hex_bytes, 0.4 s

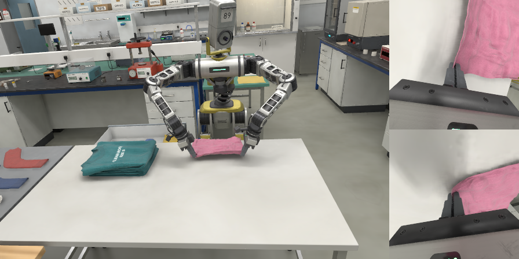R -67 739 1277, 38 92 5, 9 -9 99, 2. L 184 739 1253, -37 92 12, 9 -9 99, 2. Base. Camera 1571, -4 42 91, 100 8 0

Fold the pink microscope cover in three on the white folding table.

8166268448E67F97B7FFF7DE62484A8E87FD850FFF800800800
